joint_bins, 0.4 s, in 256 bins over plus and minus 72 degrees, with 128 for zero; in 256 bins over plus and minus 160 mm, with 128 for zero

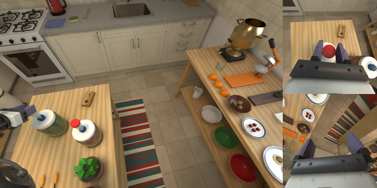R joints 93 55 -76 71 88 -103 107, 598 -458 428, 4 4 -100, -100 0 -4, 94. L joints -1 127 -91 132 -60 -58 -4, 153 623 270, 71 39 -59, 48 -88 0, 38. Torso joints 480. Base. Camera 220 39 777, 47 30 -83, 54 -84 0

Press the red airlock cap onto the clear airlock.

128 128 128 128 128 128 128 255 126 127 129 128 129 127 128 77 127 128 128 128
